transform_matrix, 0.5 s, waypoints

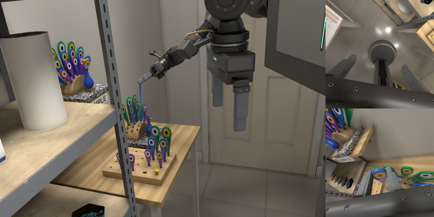R 497 -654 286, 87 19 -45, -1 -92 -40, 32. L 361 139 440, 0 0 -100, 0 -100 0, 110. Base. Camera 540 623 663, -10 -92 -38, -99 14 -8
right matrix: 0.492 -0.009 0.871 0.497 -0.350 -0.918 0.188 -0.654 0.797 -0.397 -0.455 0.286; gripper: 0.032
left matrix: 1.000 0.002 0.000 0.361 0.002 -1.000 -0.001 0.139 0.000 0.001 -1.000 0.440; gripper: 0.110
base: 0.000 0.000 0.000

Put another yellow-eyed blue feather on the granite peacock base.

right matrix: 0.341 -0.359 0.869 0.489 -0.614 -0.785 -0.084 -0.729 0.712 -0.505 -0.488 0.220; gripper: 0.000
left matrix: 1.000 0.002 0.000 0.362 0.002 -1.000 -0.001 0.139 0.000 0.001 -1.000 0.440
